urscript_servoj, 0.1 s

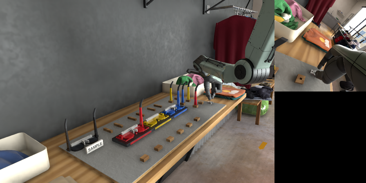R joints 13 15 80 -37 -82 71, 591 -234 56, 0 -4 -100, 14 -99 4, 0, tips 20 43 147, 22 70 149, 8 52 89, -13 48 79. Torso joints 774. Base. Camera -265 715 436, 86 -44 -26, -47 -88 -5
servoj([0.2194, 0.2645, 1.4000, -0.6448, -1.4242, 1.2317])
rq_move(255)
set_thumb([0.020, 0.043, 0.147])
set_index([0.022, 0.070, 0.149])
set_middle([0.008, 0.052, 0.089])
set_ring([-0.013, 0.048, 0.079])
set_torso([0.774])
set_base([0.000, 0.000, 0.0000])

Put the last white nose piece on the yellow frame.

servoj([0.2112, 0.2865, 1.3336, -0.6468, -1.3982, 1.2789])
rq_move(236)
set_thumb([0.020, 0.036, 0.149])
set_index([0.021, 0.076, 0.150])
set_middle([0.008, 0.052, 0.090])
set_ring([-0.013, 0.048, 0.080])
set_base([0.000, 0.000, 0.0002])
